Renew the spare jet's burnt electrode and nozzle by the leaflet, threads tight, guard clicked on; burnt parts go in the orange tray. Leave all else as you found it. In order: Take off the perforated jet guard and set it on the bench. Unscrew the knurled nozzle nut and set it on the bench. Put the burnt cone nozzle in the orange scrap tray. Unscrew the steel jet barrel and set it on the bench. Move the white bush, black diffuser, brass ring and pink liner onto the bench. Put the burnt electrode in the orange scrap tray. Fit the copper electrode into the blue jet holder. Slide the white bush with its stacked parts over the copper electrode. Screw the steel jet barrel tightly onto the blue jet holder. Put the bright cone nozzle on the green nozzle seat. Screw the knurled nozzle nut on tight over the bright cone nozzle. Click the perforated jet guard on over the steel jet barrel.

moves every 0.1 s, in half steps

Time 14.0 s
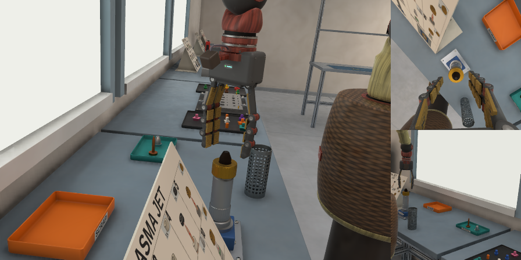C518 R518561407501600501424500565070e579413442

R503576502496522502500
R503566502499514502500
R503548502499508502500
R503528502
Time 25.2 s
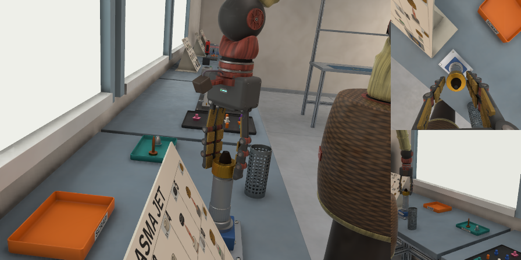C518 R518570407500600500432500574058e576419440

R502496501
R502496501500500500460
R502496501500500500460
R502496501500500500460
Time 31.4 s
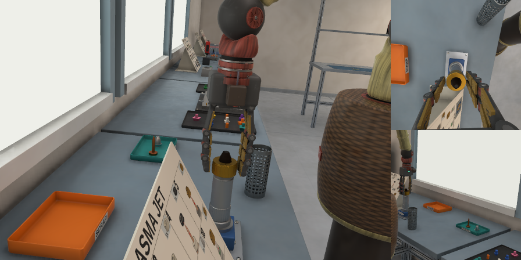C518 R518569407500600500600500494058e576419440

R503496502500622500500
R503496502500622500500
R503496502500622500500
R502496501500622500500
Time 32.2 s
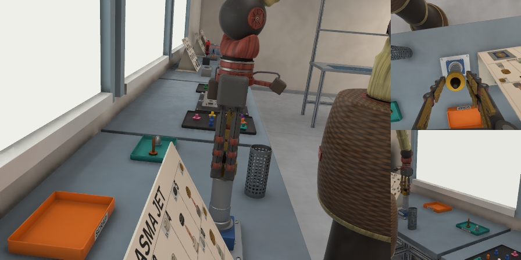C518 R518569407500600500472500404058e577419440

R503498502500622500500
R502496501500622500500
R503496500500622500500
R502496501500622500500
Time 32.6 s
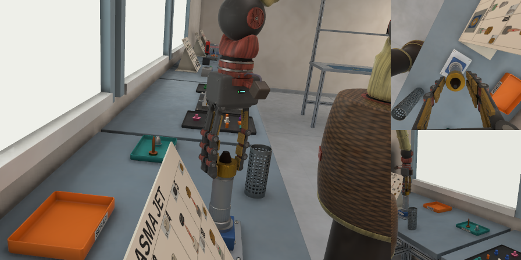C518 R518569407500600500407500462058e577419440

R503496502499620502500
R503496502499622502500
R504496501500622500500
R503496500500614500500
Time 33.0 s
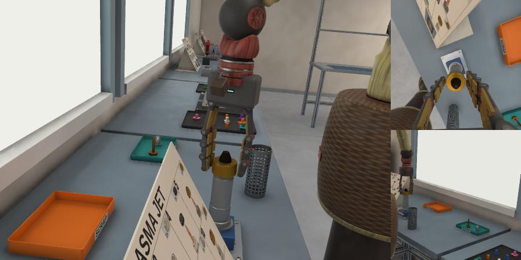C518 R518569407500600501413500549058e577419440

R502496501500572500500
hold
R502496501499504502500
hold
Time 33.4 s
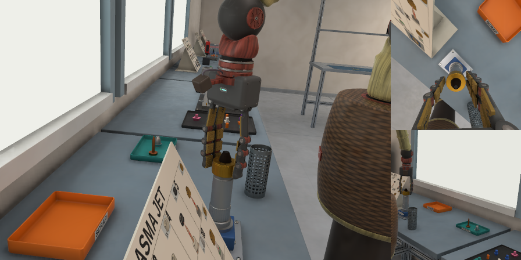C518 R518569407500600500433500574058e577419440

hold
R503496502500498500460
R503496502500498500460
R502498501500500500460
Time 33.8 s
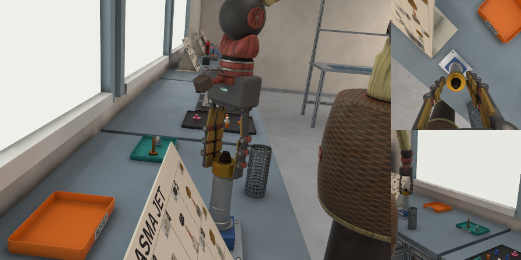C518 R518569407500600500432500573057e577419440

hold
R503496502500500500460
R503496502500500500490
R503496502500500500490
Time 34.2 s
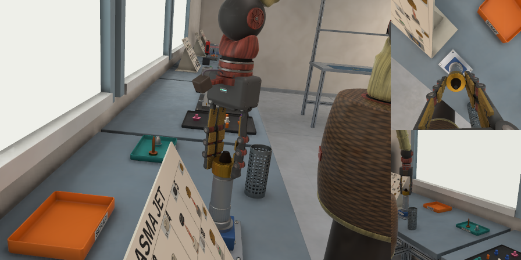C518 R518569407500600500432500574048e577419440

R504496501500500500490
R504496501500492500500
R503496502500450500500
R503496502500406500500
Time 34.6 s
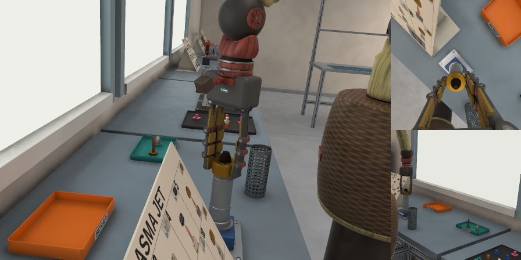C518 R518569407500600500422500563048e577419440

R503496502500382500500
R503496502500378500500
R502496501500378500500
R502496501500378500500
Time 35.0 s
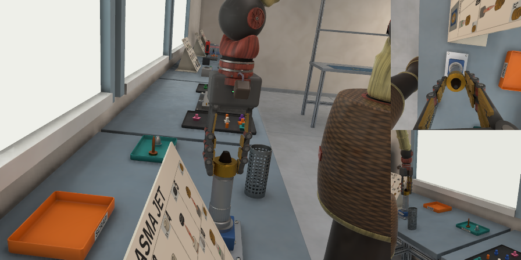C518 R518569407500600500402500481048e577419440

R502496501500378500500
R502496501500378500500
R502496501499378502500
R500496500499378502500
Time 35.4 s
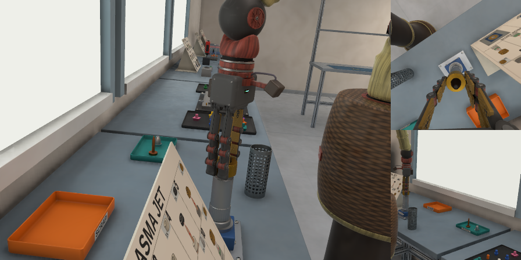C518 R518569407500600500454500411048e577419440

R500496500500378503500
R500496500499378502500
R500496500500378500500
R500496500500378500500
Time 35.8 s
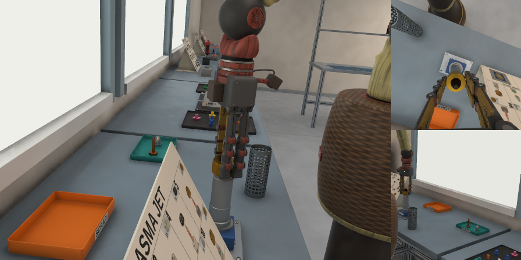C518 R518569407501600500540500409048e577419440

R500496500499378502500
R501496498499378502500
R501496498499378502500
R501496498499378502500
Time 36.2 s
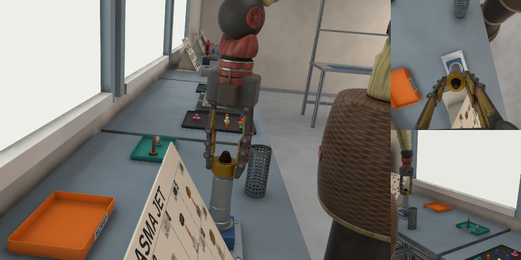C518 R518569407501600500597499475048e577419440

R501496498499378502500
R501496498499378502500
R502496497499378502500
R504496498499378502500
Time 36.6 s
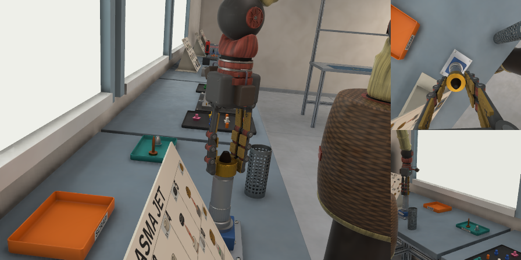C518 R518569407501600500580499560048e577419440

R504496498499378502500
R504496498499378502500
R504496498499378502500
R503496500500386500500
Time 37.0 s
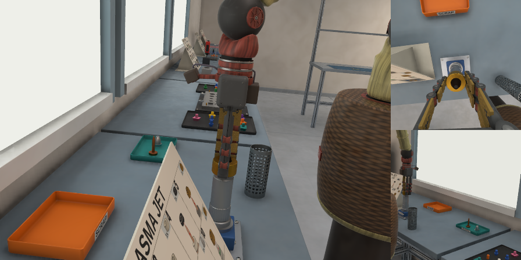C518 R518569407500600501504499600048e577419440

R504496501500428500500
R504496501500472500500
hold
hold
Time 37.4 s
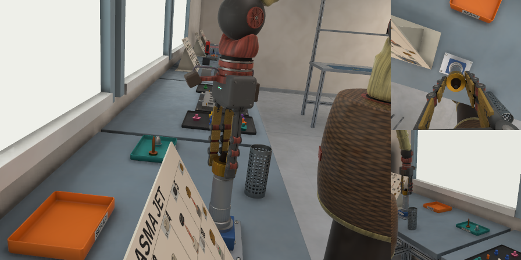C518 R518569407500600501471499596048e577419440

R504496501500502500510
hold
hold
hold
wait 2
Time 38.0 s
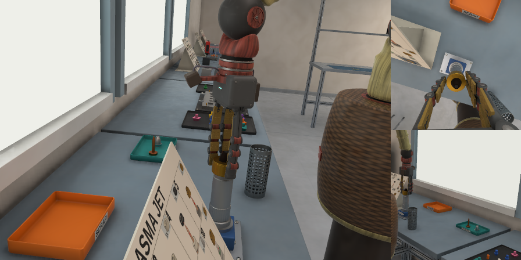C518 R518569407500600501471499596057e577419440

R503496502500508500500
R503496502500546500500
R502496501499586502500
R502498501499608502500
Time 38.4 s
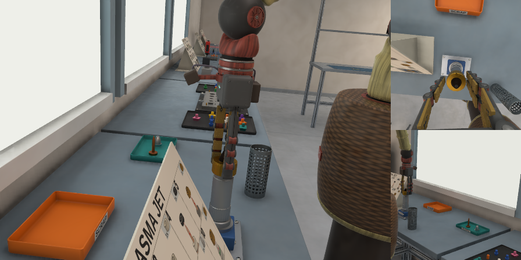C518 R518569407500600500503500600058e577419440

R503498502498612499500
R503496502498612499500
R502496501500612500500
R502496501500612500500
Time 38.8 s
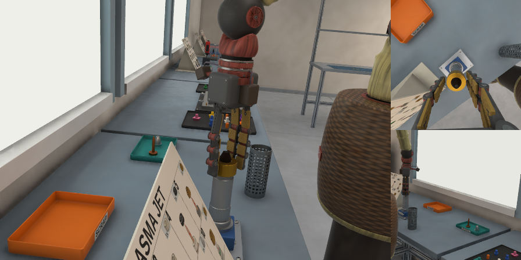C518 R518569407500600500576500566058e577419441

R504496501500612500500
R503496502500612500500
R503496502500604500500
R502496501500566500500
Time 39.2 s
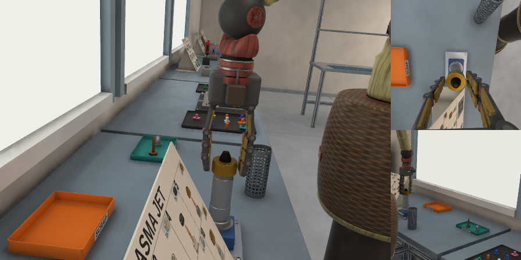C518 R518569407500600500600500491058e577419441

R502496501500524500500
R502496501500504500500
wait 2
R503496502500500500460
R503496502500500500460
R503496502500500500460
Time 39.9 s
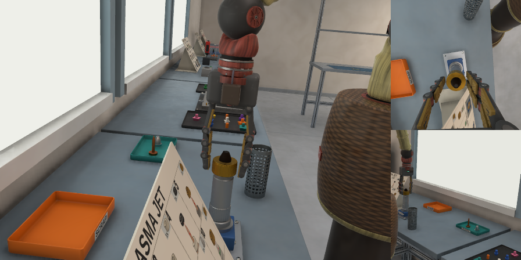C518 R518569407500600500598500480058e577419441

hold
R503498500499500502460
R503498500499500502460
R503498500500500500490
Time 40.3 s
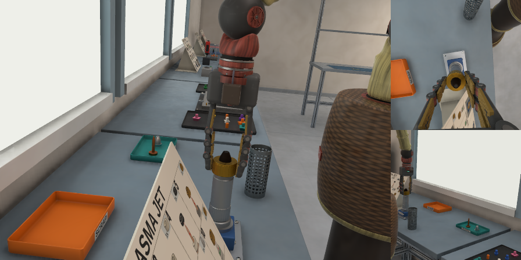C518 R518569407500600500598500480049e577419441

R503498500500500500490
R503496500500492500490
R502496501500454500500
R502494501500412500500
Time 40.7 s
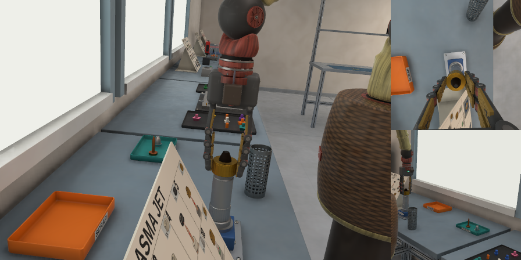C518 R518569407500600500600500493048e577419440

R502494501500392500500
R502492501500388500500
R502492501500388500500
R502490501500388500500
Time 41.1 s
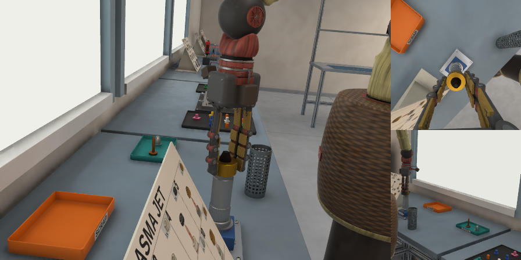C518 R518569407500600500580499559048e577419441

R502490501500388500500
R502490501500388500500
R502490501499388502500
R502492501499396502500
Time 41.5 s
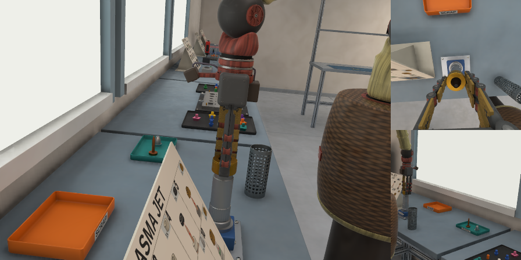C518 R518568407501600500501500600048e578419441

R502496501500434500500
R503496502500474500500
hold
hold
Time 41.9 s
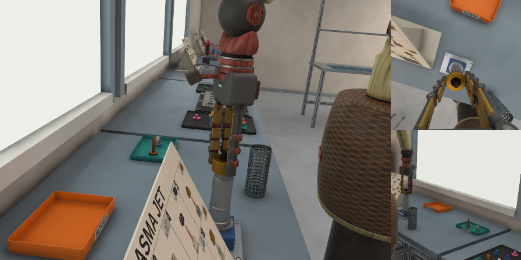C518 R518568407500600500471500596048e578418441

R502484501
R502470501
R504444501
R505426504
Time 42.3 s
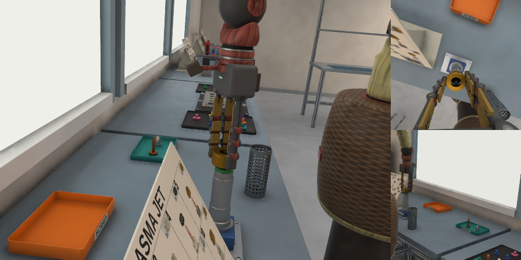C518 R518563407500600500471500596048e580415442

R502418514501506498500
R495430529501516498500
R486464557501530498500
R480500585501544498500
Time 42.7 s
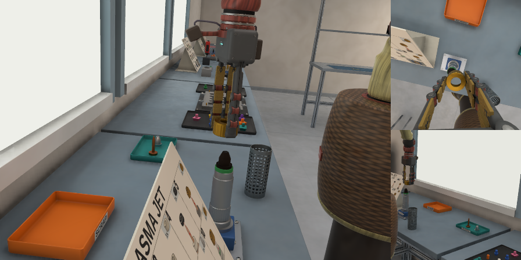C518 R516550413500600500483500599048e585409448

R478536604500558500500
R476558610502568501500
R478578607502578501500
R478588597502584501500
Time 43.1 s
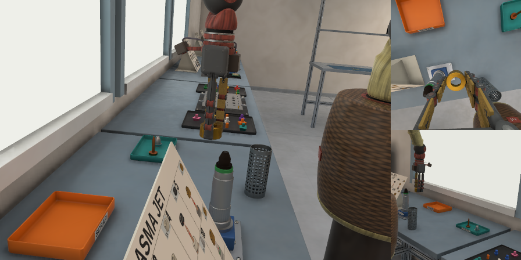C518 R511561435501600499531500595048e577414456

R482598585502588501500
R482600575503588502500
R488600561503586502500
R490594548502584501500
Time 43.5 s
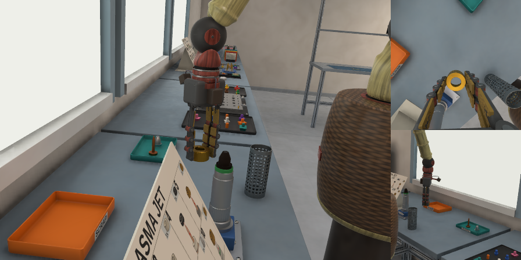C518 R507583451501600500581499558048e564426462

R496588535502576501500
R498578526502566501500
R499568514500552503500
R501558508500538503500
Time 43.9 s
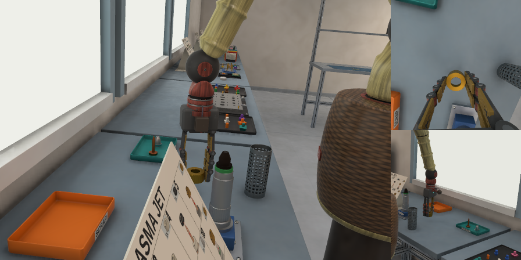C518 R505601456502600500599498513048e555439464

R502546504502522501500
R503534502
R502520501499502502500
R503510500
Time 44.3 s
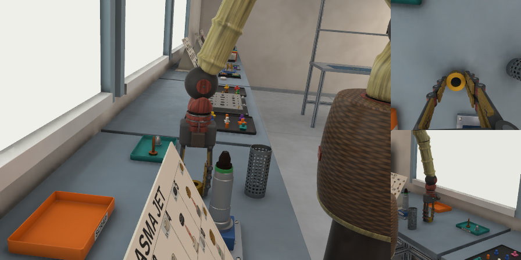C518 R505609457501600500600499503048e551446464

hold
R503498502
R503498502
hold
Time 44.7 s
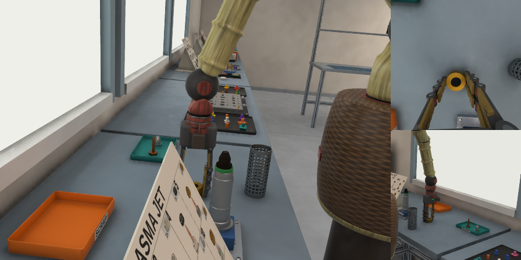C518 R505610457501600500600499503048e551446464

hold
R502498501500500500512
hold
hold
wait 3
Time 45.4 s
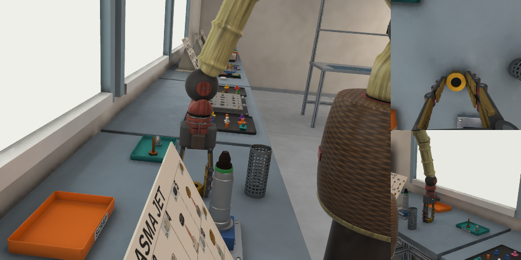C518 R505610457501600500600499503058e551446464

hold
R504496501
R504492501
R502482501
